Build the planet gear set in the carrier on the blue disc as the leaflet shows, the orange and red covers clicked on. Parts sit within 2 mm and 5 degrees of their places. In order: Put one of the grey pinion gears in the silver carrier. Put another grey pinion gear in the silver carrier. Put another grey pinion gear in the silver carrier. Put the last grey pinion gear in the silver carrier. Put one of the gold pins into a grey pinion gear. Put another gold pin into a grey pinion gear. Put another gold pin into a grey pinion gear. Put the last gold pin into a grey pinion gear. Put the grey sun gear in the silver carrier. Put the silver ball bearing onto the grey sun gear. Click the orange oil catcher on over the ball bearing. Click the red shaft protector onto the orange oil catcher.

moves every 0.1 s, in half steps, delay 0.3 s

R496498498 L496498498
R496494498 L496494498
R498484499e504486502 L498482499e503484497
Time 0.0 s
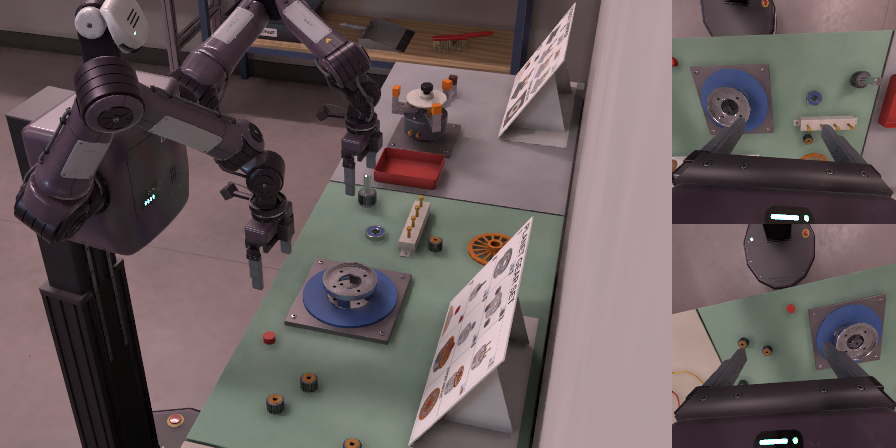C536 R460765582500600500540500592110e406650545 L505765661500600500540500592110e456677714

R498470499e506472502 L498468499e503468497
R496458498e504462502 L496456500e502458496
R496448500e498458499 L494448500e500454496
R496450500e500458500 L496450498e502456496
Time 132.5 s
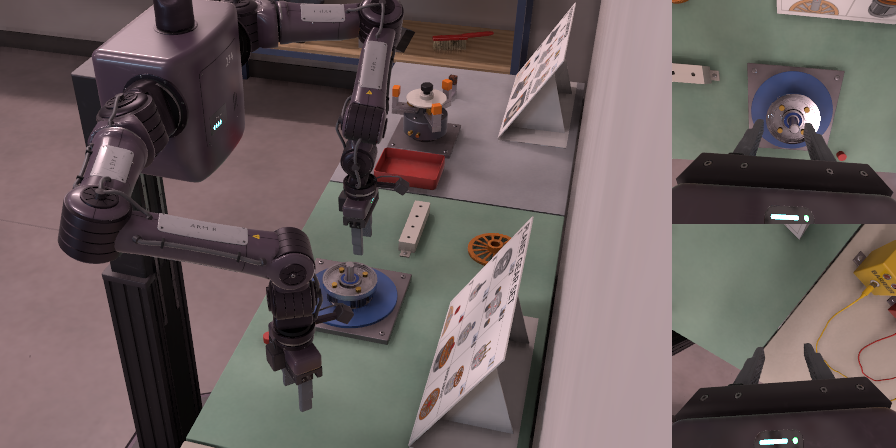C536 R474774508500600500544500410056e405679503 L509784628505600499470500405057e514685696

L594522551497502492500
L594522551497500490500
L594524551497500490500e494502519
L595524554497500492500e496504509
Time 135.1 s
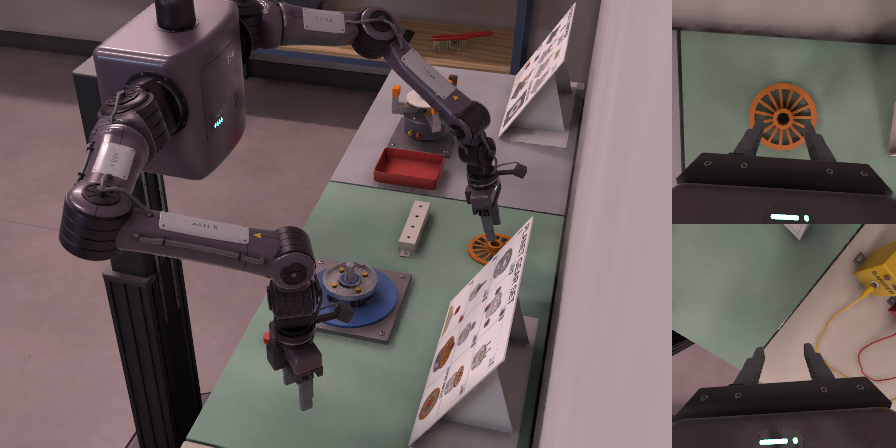C536 R474774509500600500544500410056e405678503 L584807666524597492468500405057e512697702

L497524501
hold
L497496503
L497498503500500500467
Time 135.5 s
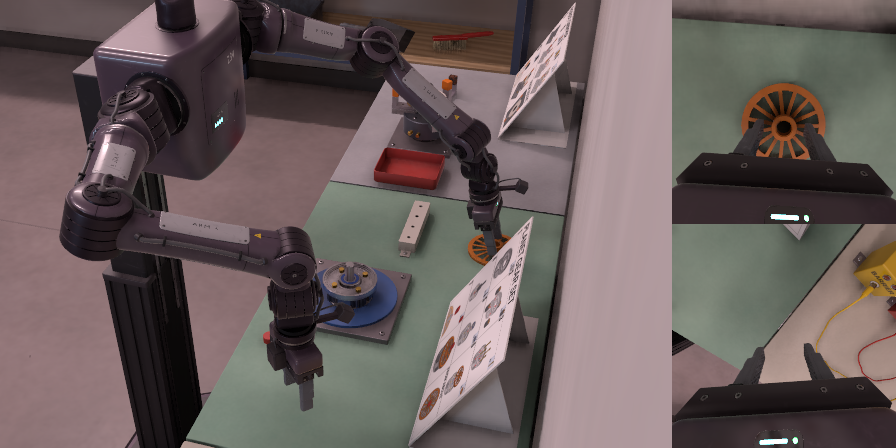C536 R474774509500600500544500410056e405678503 L585817665524597492468500405057e511704695

hold
hold
L497498503
hold
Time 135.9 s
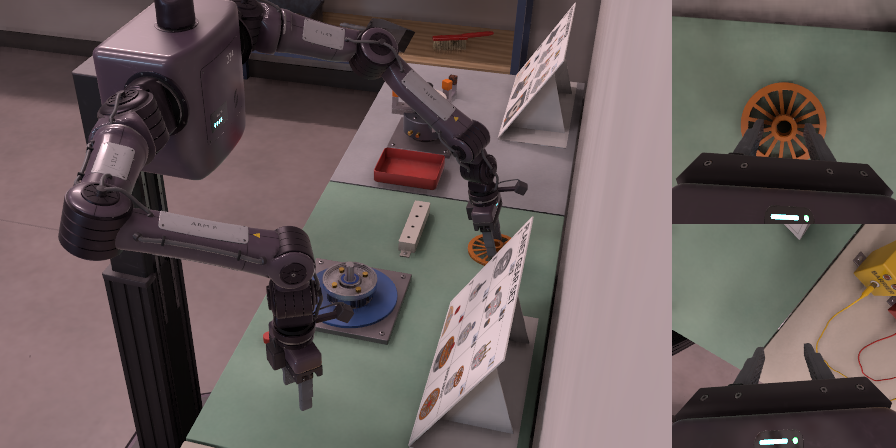C536 R474774509500600500544500410056e405678503 L585817665524597492468500405057e511704695

hold
hold
hold
hold
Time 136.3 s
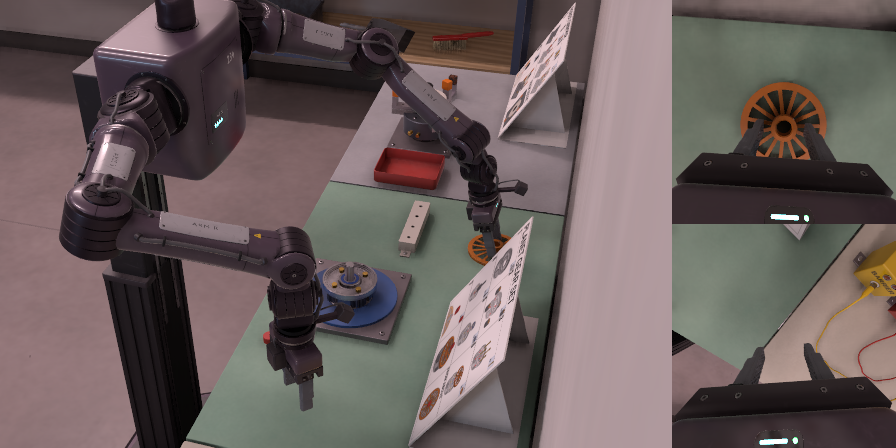C536 R474774509500600500544500410056e405678503 L584817666524597492468500405057e511704695

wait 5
L497496503
hold
hold
hold
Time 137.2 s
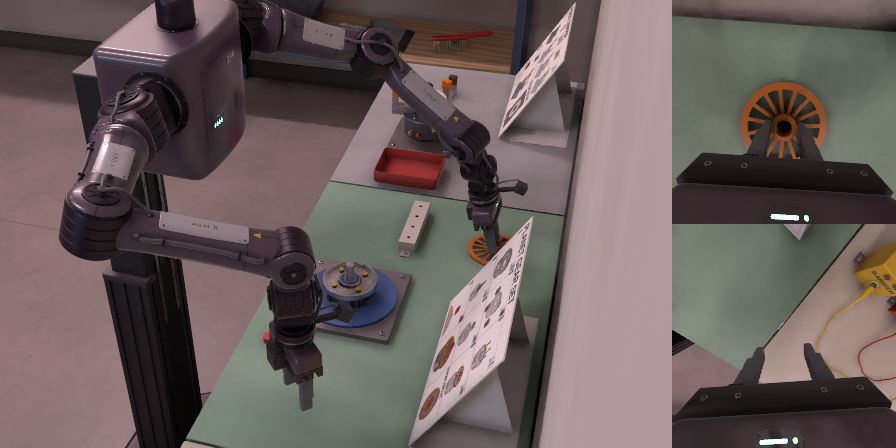C536 R474774509500600500544500410056e405678503 L584817666524597492468500405035e511704695

L494476500
L488456497
L466450488
L441454476500502500500
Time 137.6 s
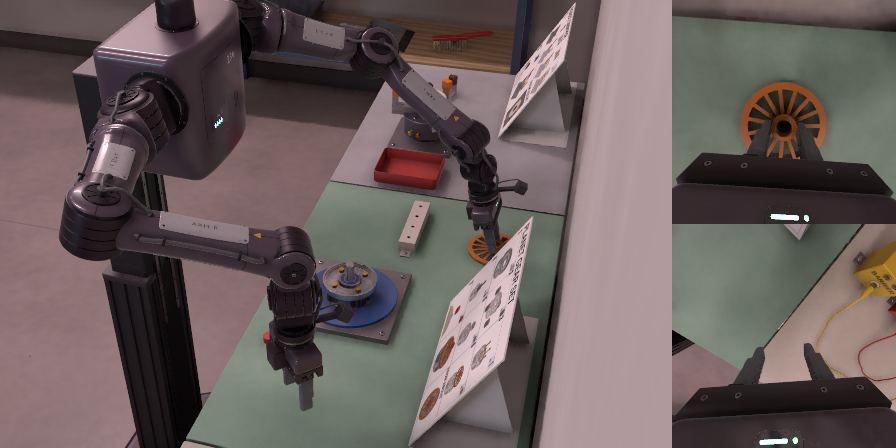C536 R474774509500600500544500410056e405678503 L584815665524597492468500405035e511702697

L422458464
L412464457500504500500
L406468455
L406468455499502502500
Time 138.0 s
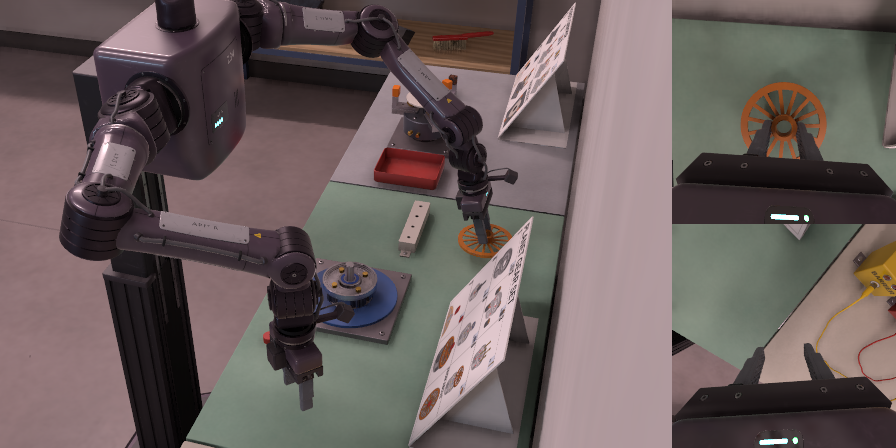C536 R474774509500600500544500410056e405678503 L573805660525597492467500406035e511694708

L409466454499504502500e499482508
L408468456e503482499
L408468456500502500500
L406468455500504500500
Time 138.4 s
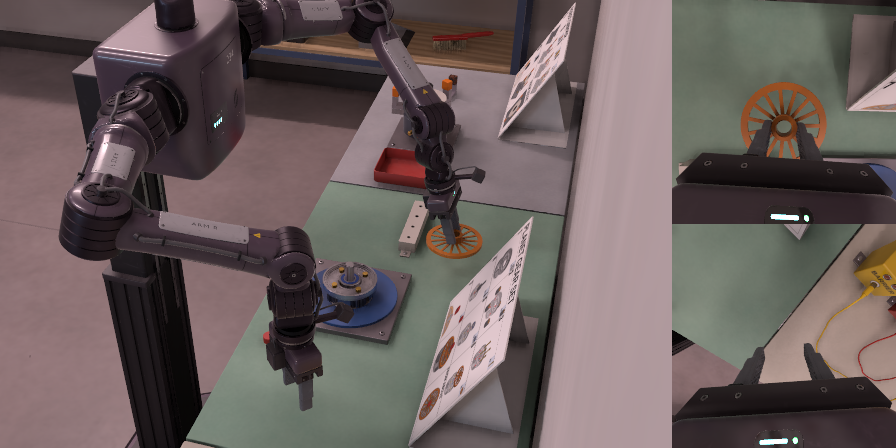C536 R474774509500600500544500410056e405678503 L550797649524597491464500407035e509689713

L406466455
L405466457500504500500
L408466456
L408468456500502500500
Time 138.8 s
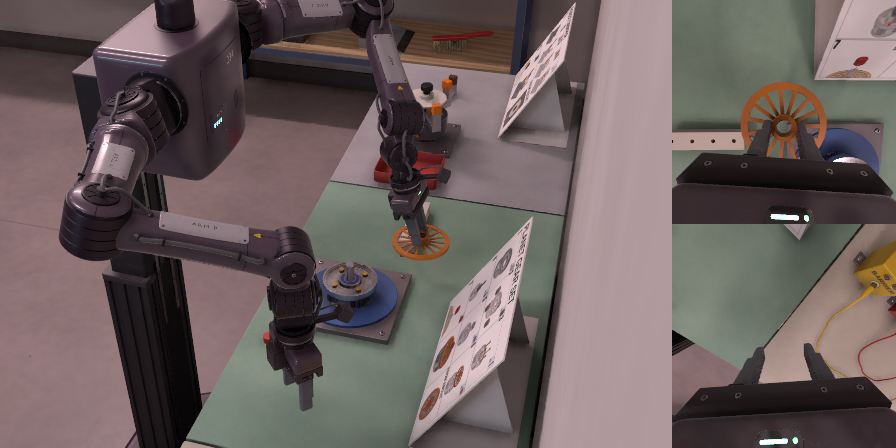C536 R474774509500600500544500410056e405678503 L532791640524596490463500407035e510687712

L408468456499504502500e515494441
Re504498500 L410468457
L420472463502502501500
L433480468500502500500
